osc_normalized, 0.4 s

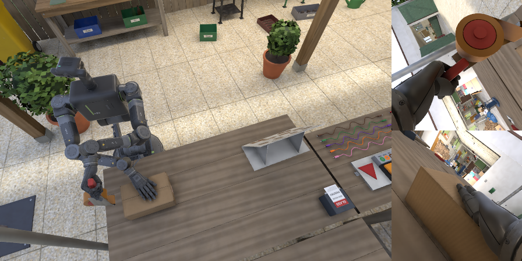R 604 218 47, 37 24 -90, 76 48 44, 30, tips 55 104 74, 27 143 97, 4 154 101, -18 146 97, -40 125 83. L 694 79 372, 72 59 -36, -59 80 14, 0, tips 22 -67 104, 22 -70 127, 5 -29 84, -9 -26 75, -19 -28 81. Base. Camera 1033 483 1281, -53 7 -84, 20 98 -5

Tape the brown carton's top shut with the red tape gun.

[0.000, -0.003, 0.001, 0.000, 0.000, 0.000, 0.69, 0.013, -0.004, -0.007, 0.000, 0.000, 0.000, 0.004, 0.007, -0.008, 0.004, -0.007, 0.011, 0.000, 0.000, 0.000, 0.013, -0.130, -0.453, 0.134, 0.008, -0.007, 1.00, 0.000, 0.000, 0.000, 0.000, 0.000, 0.000, 0.000, 0.000, 0.000, 0.000, 0.000, 0.000, 0.000, 0.000, 0.000, 0.000, 0.000, 0.000]
